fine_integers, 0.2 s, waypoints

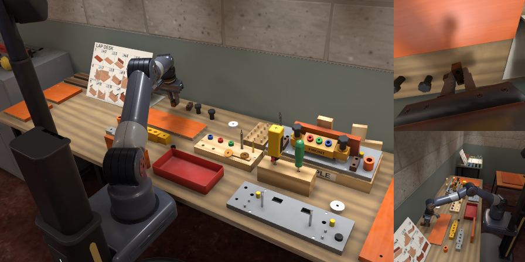R 672 313 63, 17 3 -98, -15 99 1, 21. Base. Camera -488 -740 899, 65 53 -55, 58 -81 -9
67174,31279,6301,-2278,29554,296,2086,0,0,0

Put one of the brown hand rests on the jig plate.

64000,26405,8083,-2149,29586,254,1110,-3,2,2
